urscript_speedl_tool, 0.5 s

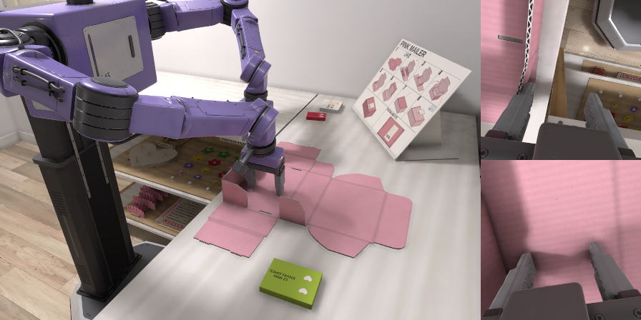R 53 519 762, 9 98 18, 89 0 -46, 69. L 36 488 977, 0 100 0, -89 0 46, 64. Base. Camera 1336, -1 50 87, 100 3 0

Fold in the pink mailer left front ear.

speedl(in_tool([0.000, 0.000, 0.000, 0.00, 0.00, 0.00]), a=5) # right
rq_move(66) # right
speedl(in_tool([0.143, -0.028, 0.000, 0.00, 0.00, 0.00]), a=5) # left
rq_move(81) # left
set_base([0.000, 0.000, 0.000])
